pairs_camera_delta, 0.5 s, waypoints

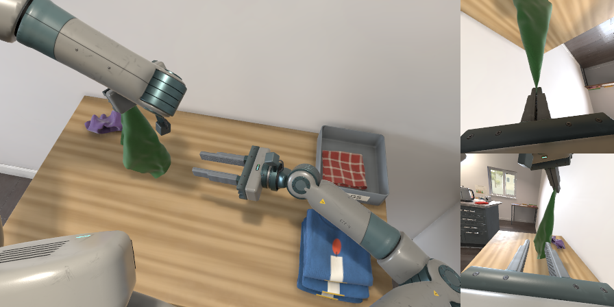R -73 26 873, -93 -14 33, 31 -77 56, 41. L -268 -174 813, -57 -26 78, -73 59 -34, 2. Base. Camera 961, 2 -58 -81

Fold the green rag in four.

R: position x=-1 y=+0 z=+0 rotation rx=+0.1 ry=+0.0 rz=+0.0 | L: position x=+4 y=-10 z=+8 rotation rx=+7.7 ry=-5.5 rz=+13.2 grip=+1 | base forward=+0 left=+0 turn_left=+0.0
